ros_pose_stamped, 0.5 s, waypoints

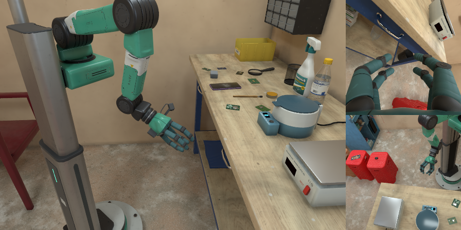R 140 -506 878, 32 -77 -55, -36 -64 68, 47, tips 18 -33 147, 18 30 146, -18 30 146, -18 -30 146. Camera -425 -947 1410, 65 58 -50, 66 -75 0
pose: {position: {x: 0.1405, y: -0.5065, z: 0.8781}, orientation: {x: 0.875, y: -0.099, z: 0.230, w: 0.415}}
gripper: {position: 0.0469}
thumb: {thumb_x: 0.0184, thumb_y: -0.0326, thumb_z: 0.1465}
index: {index_x: 0.0184, index_y: 0.0303, index_z: 0.1458}
middle: {middle_x: -0.0184, middle_y: 0.0303, middle_z: 0.1458}
ring: {ring_x: -0.0184, ring_y: -0.0303, ring_z: 0.1458}

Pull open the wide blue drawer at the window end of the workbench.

pose: {position: {x: 0.2032, y: -0.5229, z: 0.8110}, orientation: {x: 0.787, y: 0.111, z: 0.202, w: 0.572}}
gripper: {position: 0.0534}
thumb: {thumb_x: 0.0184, thumb_y: -0.0346, thumb_z: 0.1470}
index: {index_x: 0.0184, index_y: 0.0348, index_z: 0.1464}
middle: {middle_x: -0.0184, middle_y: 0.0348, middle_z: 0.1464}
ring: {ring_x: -0.0184, ring_y: -0.0348, ring_z: 0.1464}
